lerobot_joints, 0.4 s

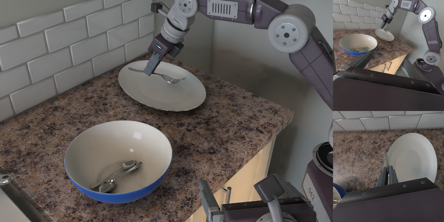R joints 32 35 58 1 57 -2, 551 -483 134, 42 -24 -87, -49 -87 0, 7. L joints 20 13 101 62 94 62, 396 67 225, 6 -91 -40, -100 -7 1, 110. Torso joints 574. Camera 532 470 679, -3 -80 -59, -100 3 0
{"right_j1.pos": 31.7, "right_j2.pos": 35.3, "right_j3.pos": 58.3, "right_j4.pos": 1.5, "right_j5.pos": 57.4, "right_j6.pos": -2.5, "right_grip.pos": 7, "left_j1.pos": 20.4, "left_j2.pos": 13.0, "left_j3.pos": 100.9, "left_j4.pos": 61.7, "left_j5.pos": 94.3, "left_j6.pos": 62.4, "left_grip.pos": 100, "t1.pos": 574.4}

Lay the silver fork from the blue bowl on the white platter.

{"right_j1.pos": 36.4, "right_j2.pos": 43.9, "right_j3.pos": 50.9, "right_j4.pos": -5.6, "right_j5.pos": 56.9, "right_j6.pos": 11.2, "right_grip.pos": 0, "left_j1.pos": 20.4, "left_j2.pos": 13.0, "left_j3.pos": 100.8, "left_j4.pos": 61.7, "left_j5.pos": 94.3, "left_j6.pos": 62.4, "left_grip.pos": 100, "t1.pos": 574.5}
